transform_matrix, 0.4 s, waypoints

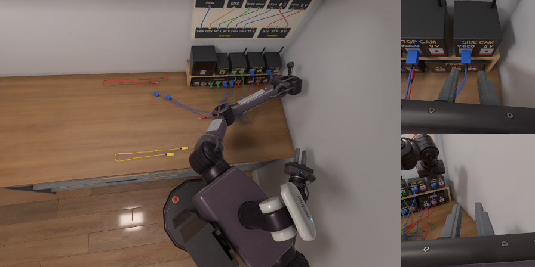R 489 0 260, 83 56 -8, 56 -83 0, 20. L 726 378 198, 42 57 -71, 81 -59 1, 29. Base. Camera -116 164 1149, 29 19 -94, 79 -60 12
right matrix: 0.068 0.558 0.827 0.489 0.051 -0.830 0.556 0.000 0.996 0.004 -0.085 0.260; gripper: 0.020
left matrix: 0.409 0.810 0.421 0.726 0.574 -0.587 0.571 0.378 0.709 0.008 -0.705 0.198; gripper: 0.029
base: 0.000 0.000 0.000

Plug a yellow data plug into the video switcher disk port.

right matrix: 0.068 0.558 0.827 0.489 0.052 -0.830 0.555 0.000 0.996 0.005 -0.085 0.260
left matrix: 0.629 0.449 0.635 0.664 0.318 -0.893 0.317 0.267 0.710 0.002 -0.704 0.180
